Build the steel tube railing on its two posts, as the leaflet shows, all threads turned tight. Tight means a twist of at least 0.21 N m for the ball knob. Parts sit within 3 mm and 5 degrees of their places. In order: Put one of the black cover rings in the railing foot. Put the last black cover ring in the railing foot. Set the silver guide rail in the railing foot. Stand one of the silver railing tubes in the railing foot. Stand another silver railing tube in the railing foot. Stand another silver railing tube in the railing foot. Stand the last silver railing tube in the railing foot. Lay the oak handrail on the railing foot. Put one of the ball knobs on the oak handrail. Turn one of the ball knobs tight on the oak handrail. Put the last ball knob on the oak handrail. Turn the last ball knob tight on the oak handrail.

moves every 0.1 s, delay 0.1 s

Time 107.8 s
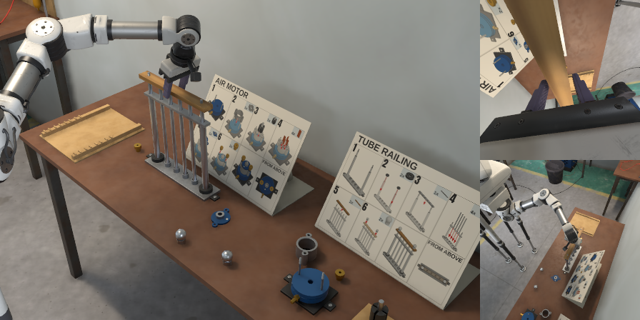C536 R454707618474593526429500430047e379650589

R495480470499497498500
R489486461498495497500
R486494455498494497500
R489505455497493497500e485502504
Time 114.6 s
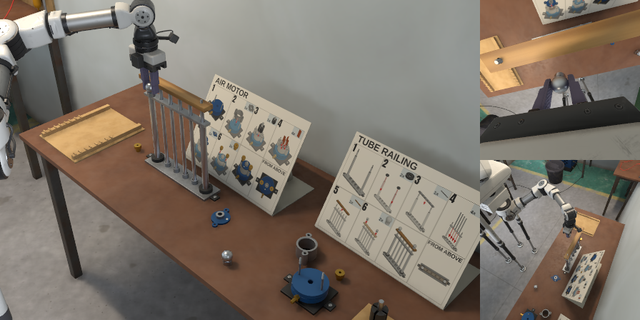C536 R437699617499600500573500432031e351651592

R492467542500483500500
R492470541501484500500
R493476537501486500500
R496493523501491500500
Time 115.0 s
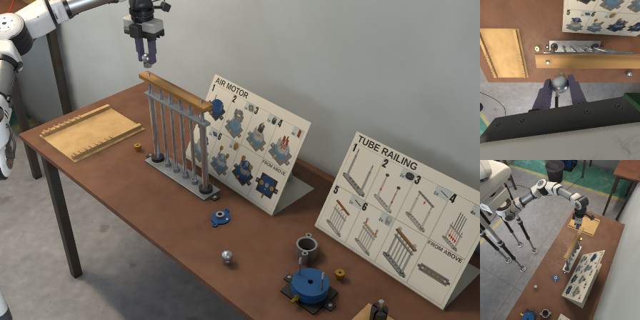C536 R434685635500600500588500452031e358648591

R499509509
R500512503
R500507501
hold
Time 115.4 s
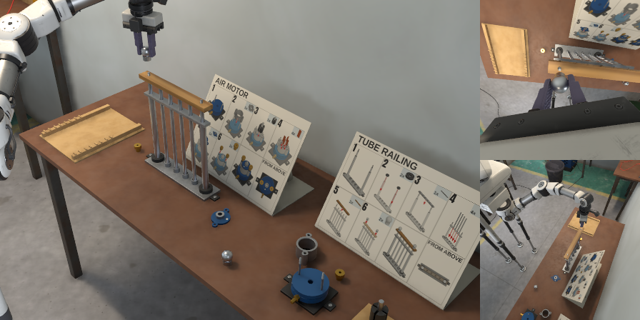C536 R433687639499600500590501457031e359649591

hold
hold
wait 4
R500505499
R500511499
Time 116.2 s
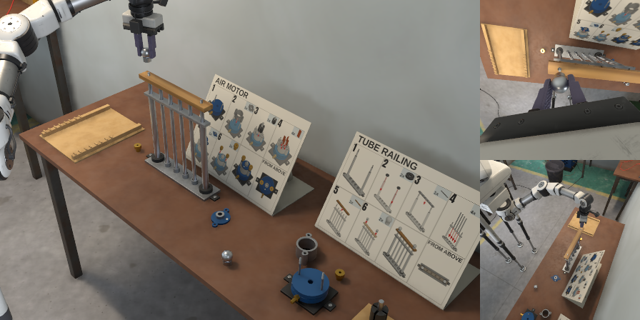C536 R433688639499600500590501457031e359649591

R500517500
R500520501
R500519500
R500513500
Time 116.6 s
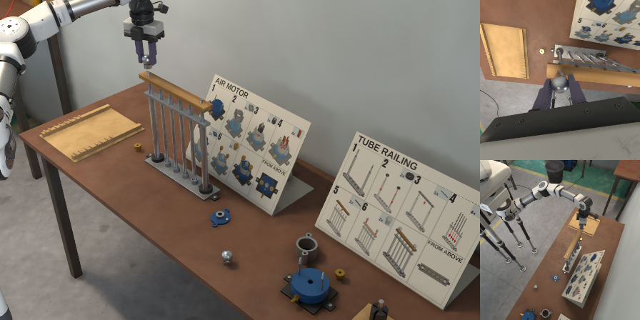C536 R433695639499600500590501457031e357652593

R500508500
R500504500
R500502500
hold
